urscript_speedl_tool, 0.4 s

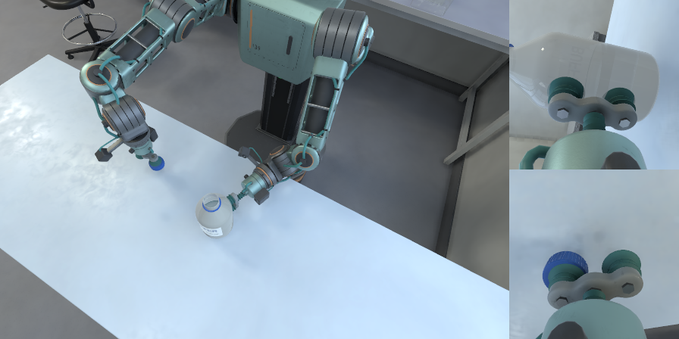R -263 642 383, -2 100 1, -89 -2 46, 0. L -34 614 238, -75 9 -65, 7 100 5, 0. Camera 1589, 4 87 49, 100 -5 0

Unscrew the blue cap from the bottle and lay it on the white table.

speedl(in_tool([-0.001, -0.003, 0.078, 0.00, 0.00, 0.00]), a=5) # right
rq_move(255) # right
speedl(in_tool([-0.228, 0.005, -0.024, -0.01, -0.18, -0.01]), a=5) # left
rq_move(255) # left
